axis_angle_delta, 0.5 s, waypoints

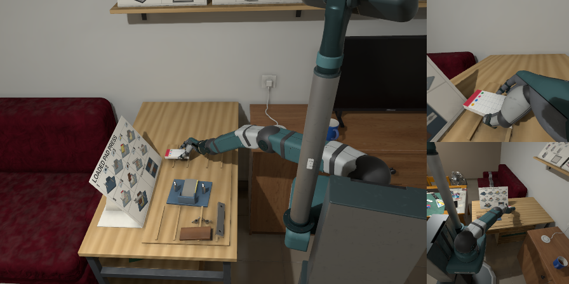R 433 746 50, -20 72 -66, 96 28 1, 33, tips 15 12 124, 15 77 125, 6 44 68. Base. Camera -697 218 1099, 74 23 -63, 27 -96 -4

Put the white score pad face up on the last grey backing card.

position: -0.1 0.0 1.7; rotation: -0.75 0.36 0.56 0.1; gripper: 1.8; thumb: 0.1 1.6 -0.2; index: 0.2 -1.5 -0.3; middle: 0.0 0.0 -0.4
base: 0.0 0.0 0.0
